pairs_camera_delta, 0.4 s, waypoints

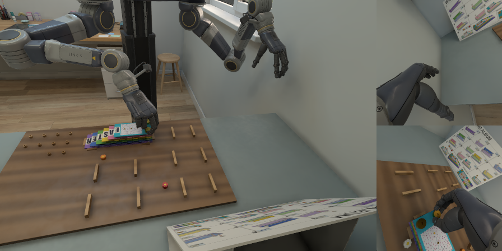R -144 9 683, -9 78 62, 77 45 -45, 14, tips 15 33 124, 24 61 125, 7 63 126, -10 40 59, -21 40 54. L 309 -223 774, -5 80 59, -56 -52 65, 96, tips 15 12 123, 21 -106 124, 4 -106 125, -13 -107 122, -28 -104 102. Base. Camera 1311, 8 -78 -62

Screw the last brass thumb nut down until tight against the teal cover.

R: position x=+1 y=+0 z=-1 rotation rx=-3.8 ry=+35.5 rz=+27.8 grip=-14 thumb thumb_x=+1 thumb_y=+9 thumb_z=-3 index index_x=-1 index_y=-4 index_z=-1 middle middle_x=-1 middle_y=-8 middle_z=-3 ring ring_x=+0 ring_y=+1 ring_z=-3 little little_x=+0 little_y=+1 little_z=-2 | L: position x=+0 y=+0 z=+0 thumb thumb_x=+0 thumb_y=+0 thumb_z=+0 | base forward=+0 left=+0 turn_left=+0.0
